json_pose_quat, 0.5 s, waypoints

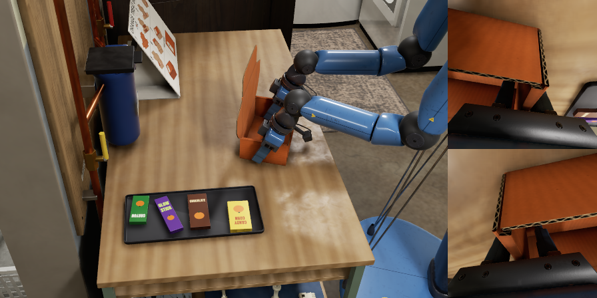R 574 -108 806, 43 1 -90, -3 100 0, 44. L 565 112 806, 42 1 -91, -3 100 0, 30. Base. Camera 379 1279 1822, 19 -74 -65, -97 -26 1
{"right": {"position": [0.574, -0.108, 0.806], "rotation": [0.219, -0.013, 0.976, 0.002], "gripper": 0.044}, "left": {"position": [0.565, 0.112, 0.806], "rotation": [0.216, -0.013, 0.976, 0.002], "gripper": 0.030}, "base": [0.000, 0.000, 0.000]}

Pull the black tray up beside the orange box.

{"right": {"position": [0.570, -0.117, 0.879], "rotation": [0.217, -0.012, 0.976, 0.003]}, "left": {"position": [0.561, 0.132, 0.880]}}
